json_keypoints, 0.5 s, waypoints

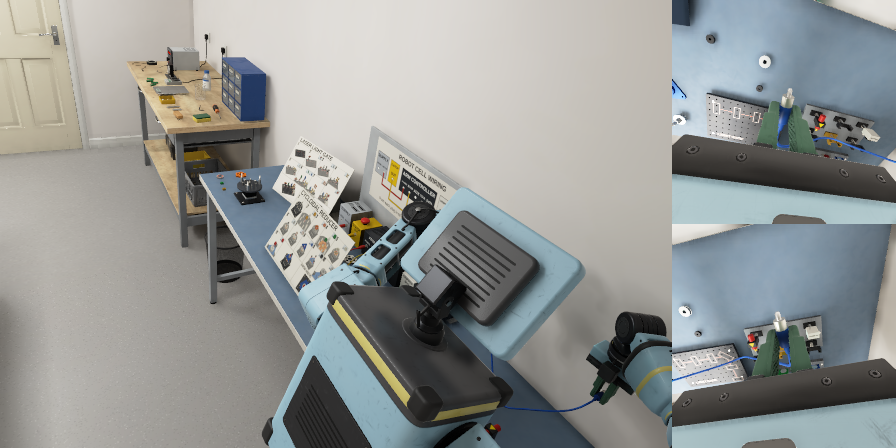R 483 -191 314, 1 0 -100, 4 -100 0, 13. L 483 104 312, 0 1 -100, 4 -100 -1, 13. Base. Camera -502 -509 1156, 46 72 -52, 87 -47 12
{"right": {"points": [481.6, -191.2, 433.9, 482.0, -174.0, 314.0, 483.5, -207.5, 313.8]}, "left": {"points": [482.6, 102.4, 432.4, 483.5, 86.9, 312.2, 482.1, 120.2, 312.5]}, "base": [0.0, 0.0, 0.000]}

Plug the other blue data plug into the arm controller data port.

{"right": {"points": [480.9, -193.2, 435.3, 481.3, -182.2, 315.4, 481.4, -202.6, 315.2]}, "left": {"points": [483.2, 102.3, 435.2, 484.0, 94.1, 315.0, 484.0, 114.5, 315.4]}}
